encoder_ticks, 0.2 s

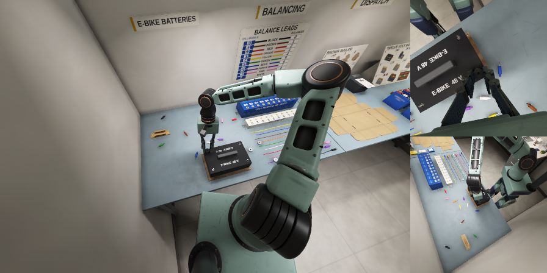R joints 29 69 71 116 -61 69 -111, 348 166 107, -28 -3 -96, -10 100 0, 22. Torso joints 448. Base. Camera -9 142 752, 56 6 -83, 10 -99 0
2374,2829,2851,3371,1353,2834,782,22,448,0,0,2048

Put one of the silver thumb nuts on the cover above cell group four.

2376,2828,2851,3372,1353,2833,781,38,448,0,0,2048
